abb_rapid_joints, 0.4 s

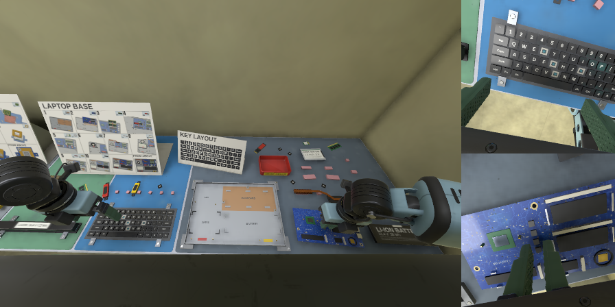R joints 94 73 -106 130 -117 69 -111, 318 -323 34, -1 0 -100, -10 -100 0, 14. L joints 92 88 -87 133 77 -78 46, 318 391 122, 0 1 -100, 0 -100 -1, 110. Torso joints 441. Base. Head 0 50. Camera 171 0 586, 64 0 -77, 0 -100 0
T_ROB_R: MoveAbsJ [94.4,73.0,-106.3,130.1,-117.0,68.9,-111.3], vmax, fine, tool0;
T_ROB_R: g_MoveTo 13.6;
T_ROB_L: MoveAbsJ [92.3,88.4,-87.3,133.1,77.2,-78.1,46.2], vmax, fine, tool0;
T_ROB_L: g_MoveTo 110.0;
Set_torso [441.1];
Set_base [0.0,0.0,0.0];
Set_head [-0.1,50.4];

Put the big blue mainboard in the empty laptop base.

T_ROB_R: MoveAbsJ [92.7,71.8,-106.8,128.5,-118.7,67.3,-110.8], vmax, fine, tool0;
T_ROB_L: MoveAbsJ [92.3,88.4,-87.3,133.0,77.2,-78.1,46.2], vmax, fine, tool0;
Set_head [0.0,50.3];
